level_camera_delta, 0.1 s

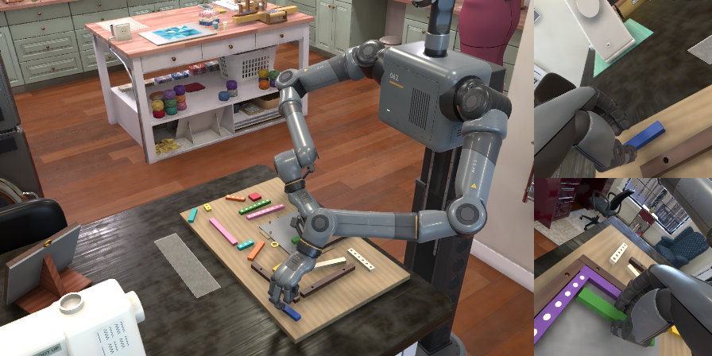R 114 949 1241, 1 100 -2, 54 -3 -84, 14, tips 16 31 124, 25 61 125, 6 61 124, -14 42 56. L 25 938 947, -3 100 -2, 73 4 68, 24, tips 17 -26 124, 25 -67 125, 6 -67 125, -13 -40 67. Base. Camera 997, -1 52 85, 100 2 0

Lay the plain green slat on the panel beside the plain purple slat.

R501506500500500500502t500500500i500502500m500502500r500500500 L500500500t500500500i500500500m500500500r500500500 B500500500
